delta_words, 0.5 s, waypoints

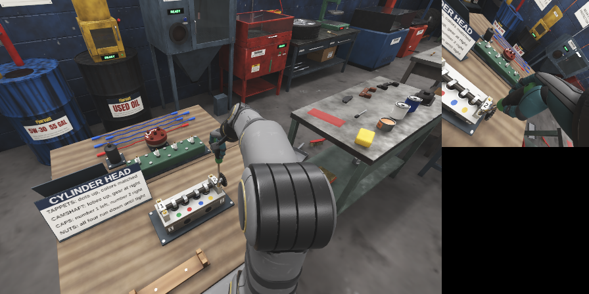R -7 473 521, 0 100 0, -49 0 87, 22, tips 13 21 104, 21 56 105, 6 56 106. Base. Camera 753, 0 65 76, 100 0 0

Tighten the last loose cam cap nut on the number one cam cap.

R left 42 up 36 near 20 tipnear 1 ccw 13 tipright 4 close 14t502528489i497486495m499484494 B500500500
